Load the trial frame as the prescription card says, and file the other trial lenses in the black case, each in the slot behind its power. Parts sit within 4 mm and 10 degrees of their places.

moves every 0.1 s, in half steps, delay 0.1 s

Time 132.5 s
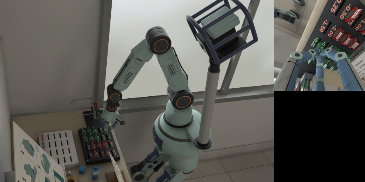C538 R502832586494600498405494470000t500491645i506504645m495504645e549695597

R498504499498500499500
R499512497
R498518499
R498520499
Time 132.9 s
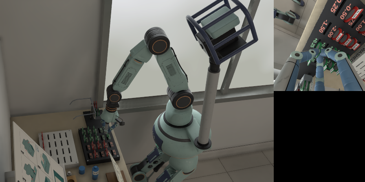C538 R502835586494600497405494470000t500491645i506504645m495504645e546697596

R500522500
R500520500
R500512500
R500504500
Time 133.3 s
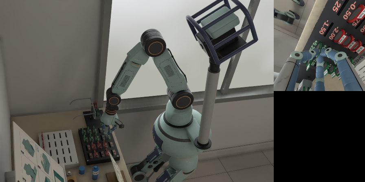C538 R501839586494600497405494470000t500491645i506504644m495504645e543699596

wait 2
Rt500513493i484490489m516490489
Rt500499500i499500500m501500500
Rt500498500i502501500m498501500
Rt500496500i503502500m497502500
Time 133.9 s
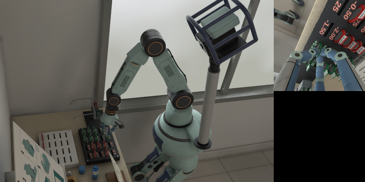C538 R502838586494600497405494470001t500490646i507505645m494505646e543699596

R498500499t500490500i509504500m490505500
R496496499t500488500i509504501m490505501
R496480499t500492501i508504501m491504501
R493464496i505502501m494502501
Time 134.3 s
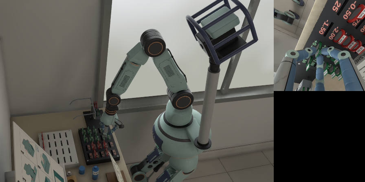C538 R501838586494600497405494470020t500479646i514509646m486510646e545698596

R471460485t500501501
R446462471501500498500t500501500
R426478461i501501500
R416494455501500498500
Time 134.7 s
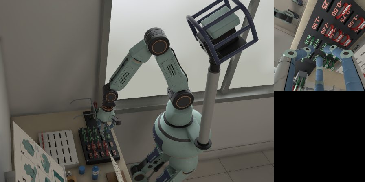C538 R493829581495600497405494469026t500479647i518510646m482511647e545698595

R411502456501500498500
R413502456501500498500
R412500454
R412500454500500500500
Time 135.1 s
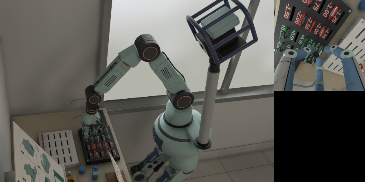C538 R473829572497600498405497469026t500479647i518511646m482511647e533707590

R412502454
R412502454500500500500
R412502454501500498500
R412502454
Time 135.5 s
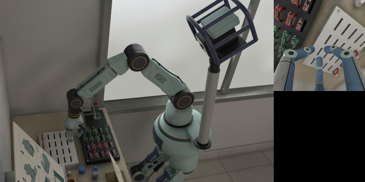C538 R454829561498600499405498470026t500479647i518511646m482511647e521721584

R412500454500500500500
R414500454
R417504458500500500500
R426510462
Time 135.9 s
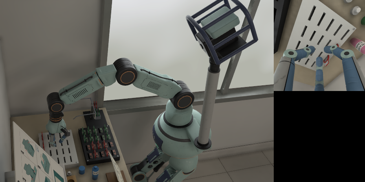C538 R435829551500600500405500470026t500479647i518511646m482511647e510742579

R449514474
R471514485
R488508492
hold
